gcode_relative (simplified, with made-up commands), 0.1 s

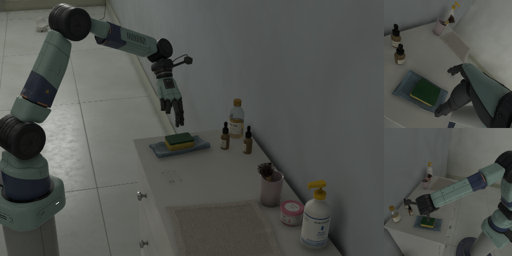R 282 470 918, 0 0 -100, 78 -63 0, 96, tips 15 -12 123, 24 106 124, 6 106 125, -10 40 66, -21 39 59. Camera 1216 -1029 1788, -44 77 -46, 86 50 1

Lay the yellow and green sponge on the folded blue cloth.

G91 G1 X-4.2 Y-7.4 Z13.9
